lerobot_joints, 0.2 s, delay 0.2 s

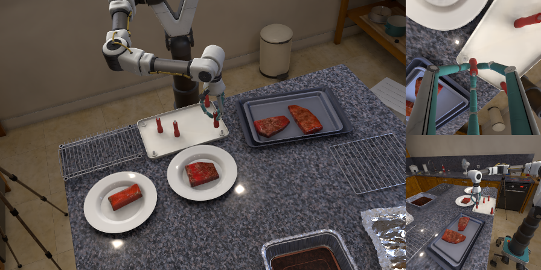R joints 83 12 -86 77 -97 92 48, 523 80 93, -2 0 -100, -96 -28 2, 14, tips 0 -14 198, 12 8 199, -10 6 198. Torso joints 450. Base. Camera 1707 -80 1258, -68 6 -73, 16 98 -7
{"j1.pos": 83.3, "j2.pos": 12.1, "j3.pos": -85.6, "j4.pos": 76.9, "j5.pos": -96.7, "j6.pos": 92.1, "j7.pos": 48.5, "grip.pos": 8, "thumb_x.pos": 0.0, "thumb_y.pos": -14.0, "thumb_z.pos": 198.1, "index_x.pos": 11.8, "index_y.pos": 8.2, "index_z.pos": 198.7, "middle_x.pos": -9.9, "middle_y.pos": 5.6, "middle_z.pos": 197.9, "t1.pos": 450.1, "forward.pos": 0.0, "left.pos": 0.0, "turn_left.pos": 0.0}

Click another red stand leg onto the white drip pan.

{"j1.pos": 83.5, "j2.pos": 8.5, "j3.pos": -85.6, "j4.pos": 70.8, "j5.pos": -97.1, "j6.pos": 91.4, "j7.pos": 46.0, "grip.pos": 10, "thumb_x.pos": 0.0, "thumb_y.pos": 7.4, "thumb_z.pos": 190.1, "index_x.pos": -16.2, "index_y.pos": -11.8, "index_z.pos": 184.7, "middle_x.pos": 14.1, "middle_y.pos": -8.4, "middle_z.pos": 185.8, "t1.pos": 450.1, "forward.pos": 0.1, "left.pos": 0.0, "turn_left.pos": 0.0}
